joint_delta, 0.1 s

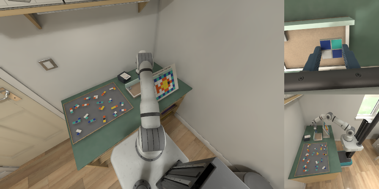R joints 31 63 61 0 56 -32, 657 -364 117, -1 1 -100, 2 -100 -1, 43. Torso joints 561. Base. Head -36 51. Camera -15 105 827, 51 -37 -78, -58 -81 0

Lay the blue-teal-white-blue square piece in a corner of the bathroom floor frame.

R507512478497507496497 B500500500
